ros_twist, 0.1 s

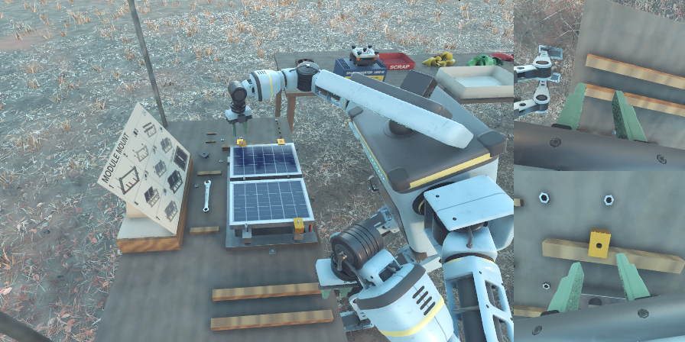R 565 -483 890, 0 1 -100, -93 -36 0, 42. L 365 331 989, 1 0 -100, 100 1 1, 34. Base. Camera 568 590 1643, -6 -73 -69, -100 8 0

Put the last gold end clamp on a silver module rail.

right_twist: {linear: {x: 0.011, y: -0.024, z: -0.022}, angular: {x: 0.00, y: 0.00, z: -0.69}}
right_gripper: {position: 0.042}
left_twist: {linear: {x: 0.000, y: 0.000, z: 0.000}, angular: {x: 0.00, y: 0.00, z: 0.00}}
left_gripper: {position: 0.034}
cmd_vel: {linear: {x: 0.000, y: 0.000}, angular: {z: 0.00}}
